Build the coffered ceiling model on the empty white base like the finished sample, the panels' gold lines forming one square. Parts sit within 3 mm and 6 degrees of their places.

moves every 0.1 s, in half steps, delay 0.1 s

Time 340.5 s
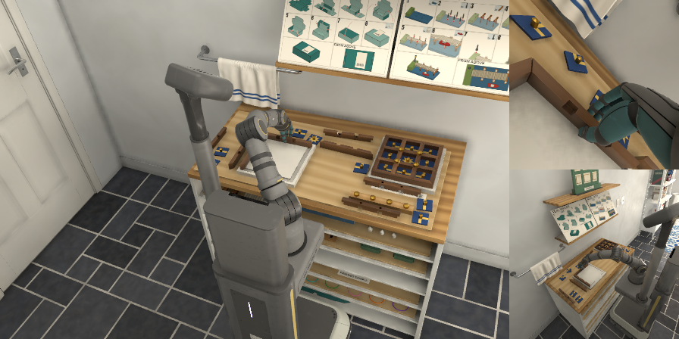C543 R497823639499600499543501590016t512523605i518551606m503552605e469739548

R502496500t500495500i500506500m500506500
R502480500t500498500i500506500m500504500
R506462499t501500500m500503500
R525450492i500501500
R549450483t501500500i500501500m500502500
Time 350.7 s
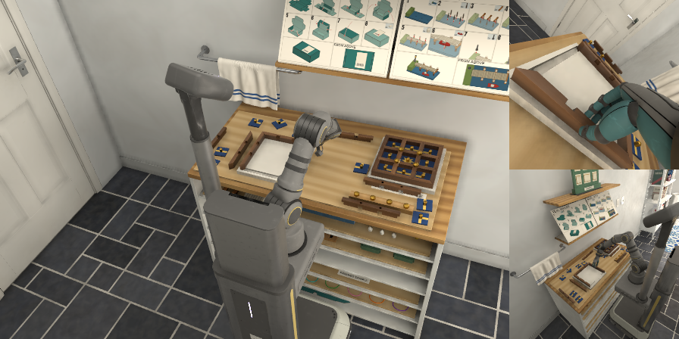C543 R509820603493600505413491548013t512524605i518549606m503551605e515729532

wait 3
Rt501504499i500497499
Rt500501500i500499500m500499500
Rt500499500i500501500m500501500
Rt500499500i500501500m500502500
Rt500498500i500502500m500503500
R502496500t500497500i500503500m500503500
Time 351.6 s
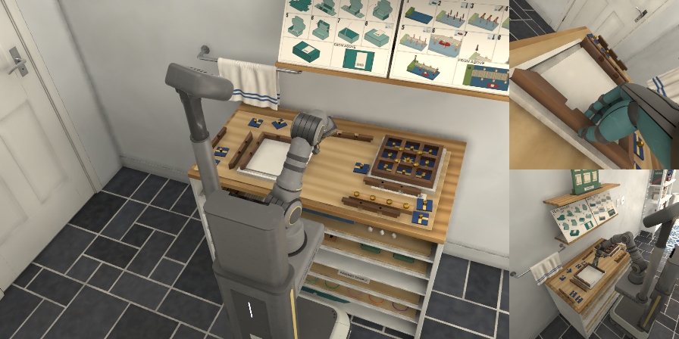C543 R509821603498600503413497549016t512523605i518550606m503552606e513728533

R502480500t500495500i500507500m500505500
R496462501t500498500i500507500
R476450510t501500499i500505499
R448452524498498500500t501502499i500501499
R415468540498496498500t501500500i500502500m500502500
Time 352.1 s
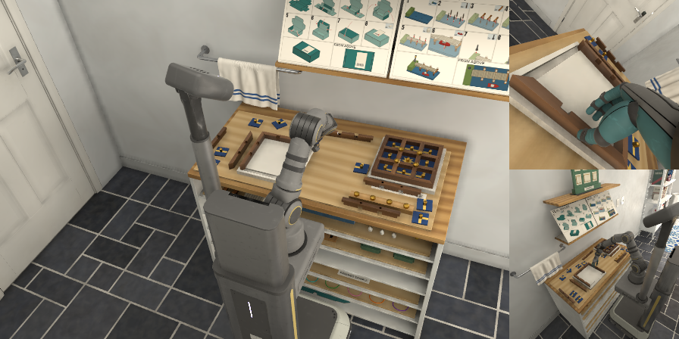C543 R508817604498600503413497549025t512520605i518558606m503557606e512726531

R391486552498494498500t500499500
R374500558
R368506561500494500500
R366508561500494500500
R367508563500494500500
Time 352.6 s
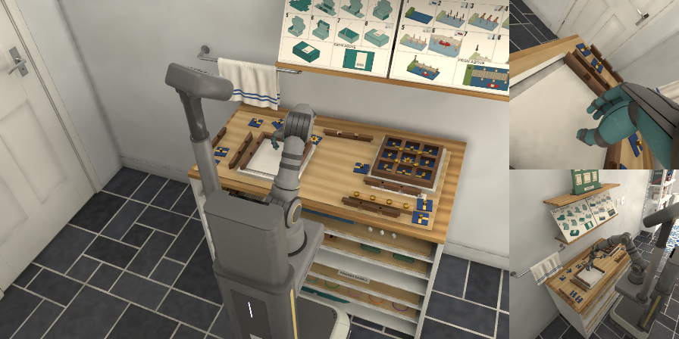C543 R488813613499600501411499546027t513520605i518559606m503559606e506727536

R367506563500494500500
R368506561500494500500
R372508558500494500500
R379510554500494500500
R402516545
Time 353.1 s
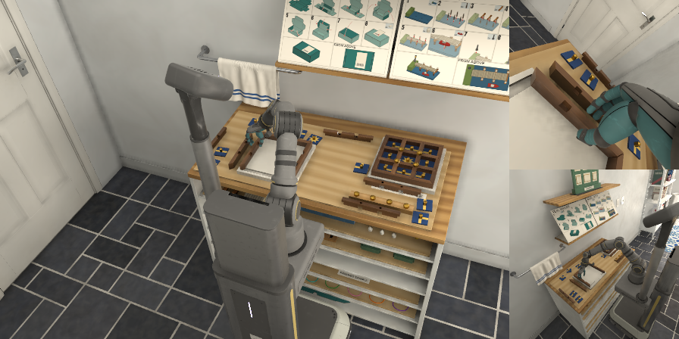C543 R463815625500600500409500542028t513519605i518559606m503559606e498734547

R428520533500498500500
R459518520
hold
hold
R500500500
